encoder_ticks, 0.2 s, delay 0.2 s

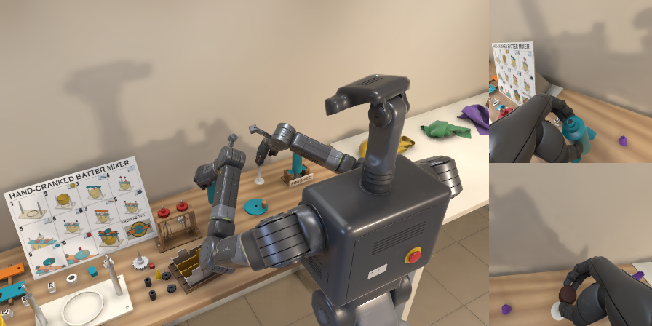R joints 54 9 -47 80 12 -83 82, 624 -35 162, 21 33 -92, 85 -52 1, 26, tips 15 26 124, 24 67 125, 6 67 125, -9 40 58, -21 40 53. L joints 41 14 -30 94 -3 -98 83, 587 182 156, 29 -21 -93, -60 -80 -1, 34, tips 15 -22 124, 24 -71 125, 7 -70 125, -10 -41 57, -21 -41 52. Torso joints 377. Base. Camera -515 529 1059, 75 -33 -58, -43 -90 -4
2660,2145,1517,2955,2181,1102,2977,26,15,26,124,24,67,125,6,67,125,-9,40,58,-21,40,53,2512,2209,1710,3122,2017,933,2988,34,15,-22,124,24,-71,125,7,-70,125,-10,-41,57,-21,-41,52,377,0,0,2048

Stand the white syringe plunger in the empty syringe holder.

2650,2155,1520,2991,2189,1080,2977,11,17,48,118,23,56,122,6,57,121,-10,43,56,-21,41,51,2466,2248,1721,3292,2097,880,2911,18,17,-43,119,23,-60,123,6,-61,122,-10,-43,56,-21,-41,52,377,0,0,2048
